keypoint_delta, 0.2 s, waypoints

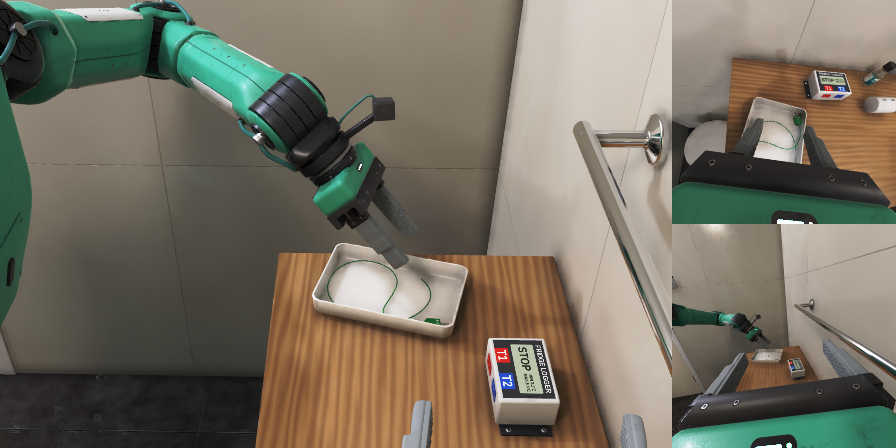R 111 390 305, 18 7 98, 98 -10 -17, 110. L 79 620 772, 65 72 -25, -25 -11 -96, 60. Camera 716, 0 61 79, 100 0 0

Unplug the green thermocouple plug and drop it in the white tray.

R500500500 L478463521480530520480514533
